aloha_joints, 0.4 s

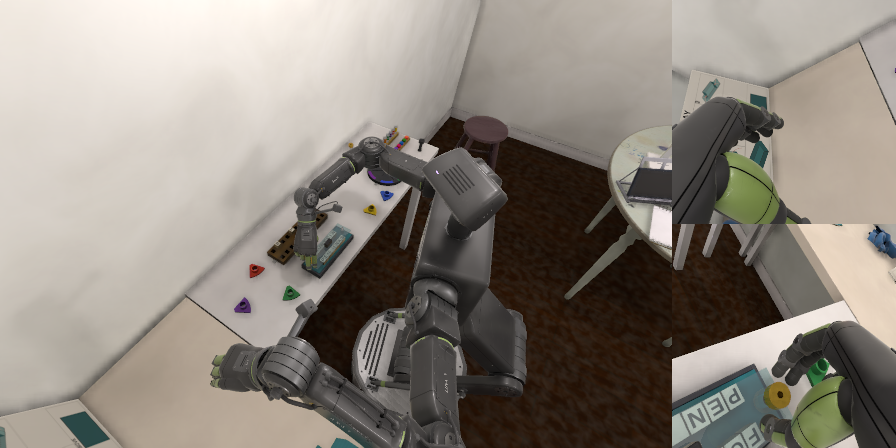R joints 89 24 -95 89 -62 60 127, 435 17 67, -1 -1 -100, -31 95 0, 35, tips 15 22 124, 24 72 125, 6 72 125, -10 42 59, -22 41 54. L joints 29 109 7 94 109 -87 6, 350 492 380, 0 0 -100, -100 0 0, 96, tips 15 12 123, 21 -106 124, 4 -106 125, -13 -107 122, -28 -104 102. Torso joints 344. Base. Camera 131 643 1087, 21 -60 -77, -94 -33 0
[0.503, 1.910, 0.123, 1.643, 1.904, -1.521, 0.109, 1.00, 0.015, 0.012, 0.123, 0.021, -0.106, 0.124, 0.004, -0.106, 0.125, -0.013, -0.107, 0.122, -0.028, -0.104, 0.102, 1.545, 0.427, -1.659, 1.545, -1.083, 1.040, 2.214, 0.37, 0.015, 0.022, 0.124, 0.024, 0.072, 0.125, 0.006, 0.072, 0.125, -0.010, 0.042, 0.059, -0.022, 0.041, 0.054, 0.344, 0.000, 0.000, 0.000]

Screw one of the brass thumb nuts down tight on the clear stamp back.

[0.504, 1.910, 0.123, 1.642, 1.904, -1.521, 0.108, 1.00, 0.015, 0.012, 0.123, 0.021, -0.106, 0.124, 0.004, -0.106, 0.125, -0.013, -0.107, 0.122, -0.028, -0.104, 0.102, 1.506, 0.262, -1.601, 1.285, -0.978, 1.404, 1.704, 0.37, 0.015, 0.021, 0.124, 0.024, 0.073, 0.125, 0.006, 0.073, 0.125, -0.010, 0.041, 0.064, -0.022, 0.040, 0.058, 0.344, 0.000, 0.000, 0.000]
